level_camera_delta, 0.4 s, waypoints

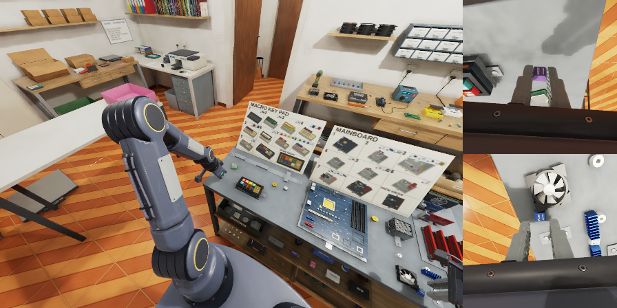R 629 639 31, 0 100 1, 68 -1 73, 24. L -55 653 487, 26 93 26, -71 1 70, 17. Base. Camera 695, 0 71 70, 100 0 0

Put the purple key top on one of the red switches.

R500500500500499500500 L501502504461500540483 B500500500
